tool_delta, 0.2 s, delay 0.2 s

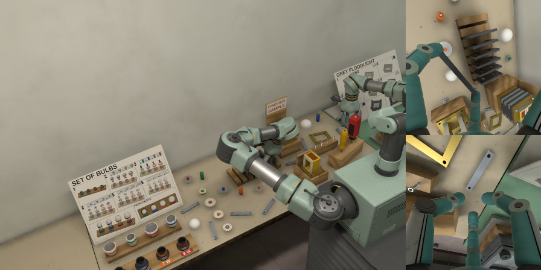R 586 1246 1517, 0 100 -1, 96 0 29, 30, tips 0 -23 147, 20 12 147, -20 11 147. L 126 1153 1231, -39 86 33, -60 -51 62, 137, tips 0 112 126, 53 -25 148, -54 -26 147. Base. Camera 1344, -7 63 77, 99 12 0

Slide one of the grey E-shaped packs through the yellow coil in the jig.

R500500560500501500501t500501500i501500500m500500500 L441441462497455581485t500500500i479505499m520506500 B500500500
